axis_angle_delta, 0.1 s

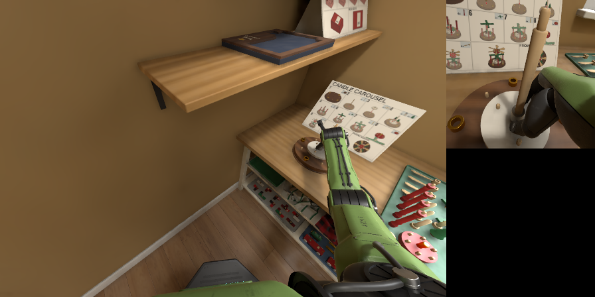R 615 -578 70, 39 2 -92, 4 -100 -1, 15, tips 15 25 125, 15 66 126, 6 45 62, -10 43 55. Base. Camera 129 -8 642, 68 -6 -73, -9 -100 0

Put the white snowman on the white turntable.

position: 0.0 0.0 0.0; rotation: 0.80 -0.35 0.50 0.1; gripper: 2.2; thumb: 0.0 -0.4 0.0; index: 0.0 0.6 0.0; middle: 0.0 -0.1 0.6; ring: 0.0 -0.3 0.6
base: 0.0 0.0 0.0
